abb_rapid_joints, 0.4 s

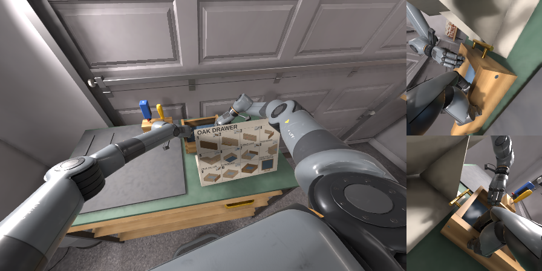R joints 67 47 -123 32 1 67 59, 628 -330 66, 1 -1 -100, 10 99 -1, 9, tips 17 34 123, 25 59 125, 6 60 124, -14 58 118. L joints 66 15 -81 55 93 -23 -69, 680 -107 58, 53 -9 -84, 15 99 -1, 8, tips 16 -30 123, 24 -54 125, 6 -54 125, -13 -54 121. Torso joints 776. Base. Camera 126 -27 688, 62 -22 -75, -33 -94 0
T_ROB_R: MoveAbsJ [67.2,47.1,-123.3,31.5,1.4,66.8,58.6], vmax, fine, tool0;
T_ROB_R: g_MoveTo 8.6;
T_ROB_R: Set_thumb [16.7,34.3,123.5];
T_ROB_R: Set_index [24.6,59.1,124.6];
T_ROB_R: Set_middle [5.6,59.6,124.0];
T_ROB_R: Set_ring [-13.6,58.3,117.9];
T_ROB_L: MoveAbsJ [66.2,15.1,-80.7,55.1,92.6,-23.4,-68.8], vmax, fine, tool0;
T_ROB_L: g_MoveTo 7.9;
T_ROB_L: Set_thumb [16.1,-29.6,123.0];
T_ROB_L: Set_index [24.1,-53.8,124.6];
T_ROB_L: Set_middle [5.6,-54.2,124.6];
T_ROB_L: Set_ring [-13.2,-54.1,121.1];
Set_torso [775.6];
Set_base [0.0,0.0,0.0];

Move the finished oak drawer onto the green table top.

T_ROB_R: MoveAbsJ [66.6,46.1,-123.5,29.8,1.8,67.4,58.6], vmax, fine, tool0;
T_ROB_R: g_MoveTo 0.0;
T_ROB_R: Set_thumb [18.2,39.7,121.5];
T_ROB_R: Set_index [24.1,56.2,123.1];
T_ROB_R: Set_middle [5.6,59.1,123.5];
T_ROB_R: Set_ring [-13.6,57.2,117.4];
T_ROB_L: MoveAbsJ [65.8,14.3,-80.1,53.5,93.3,-23.6,-70.3], vmax, fine, tool0;
T_ROB_L: g_MoveTo 0.0;
T_ROB_L: Set_thumb [17.1,-35.5,121.0];
T_ROB_L: Set_index [23.6,-50.8,123.1];
T_ROB_L: Set_middle [5.6,-52.7,123.6];
T_ROB_L: Set_ring [-13.2,-53.6,120.6];
